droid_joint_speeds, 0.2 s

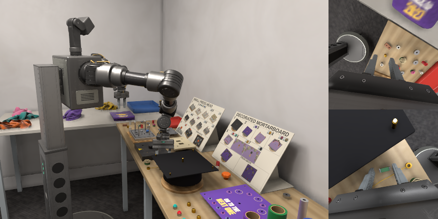R joints 89 55 -133 114 -69 -16 95, 324 -473 40, -20 -27 -94, -81 59 0, 50. L joints 99 47 -113 112 -73 0 63, 471 328 166, 0 0 -100, 100 -3 0, 34. Torso joints 822. Base. Camera -356 -1462 611, 55 80 -23, 82 -57 1

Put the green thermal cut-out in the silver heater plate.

[-0.35, -0.04, 0.26, -0.11, -0.03, -0.18, -0.12, 0.55, 0.00, 0.00, 0.00, 0.00, 0.00, 0.00, 0.00, 0.69, 0.001, 0.000, 0.000, 0.00]
